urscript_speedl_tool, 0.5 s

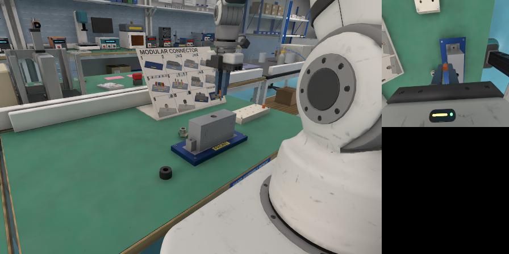R 106 181 677, 0 100 0, 66 0 -75, 13. Base. Camera 346, 2 42 91, 100 -4 0

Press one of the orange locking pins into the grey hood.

speedl(in_tool([-0.212, 0.045, 0.004, 0.00, 0.00, 0.00]), a=5)
rq_move(255)
set_base([0.000, 0.000, 0.000])
